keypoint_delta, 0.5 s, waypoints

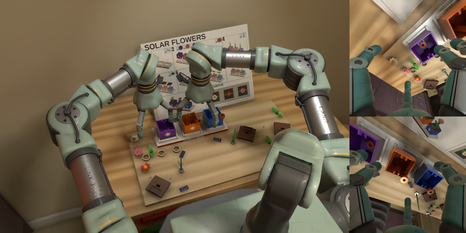R 62 744 715, 0 100 0, 96 0 28, 123, tips 0 -69 146, 60 34 147, -60 35 147. L -106 744 688, -1 100 0, 99 1 10, 123, tips 0 69 146, 60 -34 147, -60 -34 147. Base. Camera 847, -2 73 69, 100 3 0

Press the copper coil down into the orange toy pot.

R576502521494500507507499493t500500500i500500500m500500499 L588498488497503503489496498t500501500i500500500m500500500 B500500500
